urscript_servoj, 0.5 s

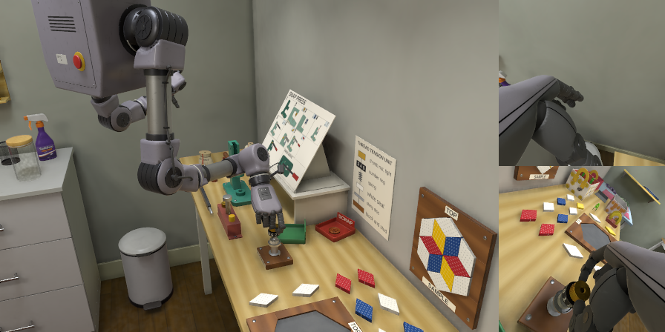R joints -19 5 100 -26 -102 123, 220 -403 104, 0 0 -100, -54 -84 0, 15, tips 15 25 109, 22 64 110, 5 45 63, -12 43 56, -28 39 51. L joints 17 5 91 -35 -87 92, 546 418 301, 38 6 -92, 2 -100 -5, 96, tips 15 12 123, 26 -105 124, 5 -106 125, -16 -106 122, -40 -102 103. Torso joints 678. Camera -637 -1060 779, 70 60 -40, 64 -77 -4
servoj([-0.3291, 0.0948, 1.7401, -0.4486, -1.7757, 2.1439]) # right
rq_move(215) # right
set_thumb([0.015, 0.025, 0.109]) # right
set_index([0.022, 0.064, 0.110]) # right
set_middle([0.005, 0.045, 0.063]) # right
set_ring([-0.012, 0.043, 0.056]) # right
set_little([-0.028, 0.039, 0.051]) # right
servoj([0.2987, 0.0875, 1.5951, -0.6153, -1.5179, 1.6123]) # left
rq_move(0) # left
set_thumb([0.015, 0.012, 0.123]) # left
set_index([0.026, -0.105, 0.124]) # left
set_middle([0.005, -0.106, 0.125]) # left
set_ring([-0.016, -0.106, 0.122]) # left
set_little([-0.040, -0.102, 0.103]) # left
set_torso([0.678])

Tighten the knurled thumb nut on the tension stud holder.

servoj([-0.6348, 0.1809, 1.8787, -0.5318, -1.0645, 1.4596]) # right
rq_move(201) # right
set_thumb([0.016, 0.023, 0.108]) # right
set_index([0.024, 0.071, 0.110]) # right
set_middle([0.005, 0.044, 0.072]) # right
set_ring([-0.012, 0.040, 0.064]) # right
set_little([-0.027, 0.037, 0.059]) # right
servoj([0.2984, 0.0863, 1.5952, -0.6161, -1.5177, 1.6125]) # left
